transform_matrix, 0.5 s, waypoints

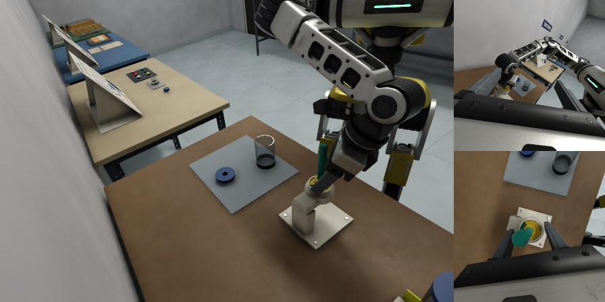R 482 -39 138, 1 -44 -90, -100 -4 1, 59. L 380 196 384, 14 -99 -7, -98 -14 13, 110. Base. Camera 892 49 545, -62 -49 -61, -52 84 -15
right matrix: 0.043 -0.999 0.014 0.482 -0.897 -0.045 -0.441 -0.039 0.441 0.007 -0.898 0.138; gripper: 0.059
left matrix: 0.143 -0.980 0.136 0.380 -0.050 -0.145 -0.988 0.196 0.988 0.135 -0.070 0.384; gripper: 0.110
base: 0.000 0.000 0.000

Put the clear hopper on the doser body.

right matrix: 0.503 -0.844 0.184 0.479 -0.779 -0.535 -0.327 -0.013 0.374 0.021 -0.927 0.279; gripper: 0.084
left matrix: 0.143 -0.980 0.137 0.380 -0.050 -0.145 -0.988 0.196 0.989 0.134 -0.070 0.385
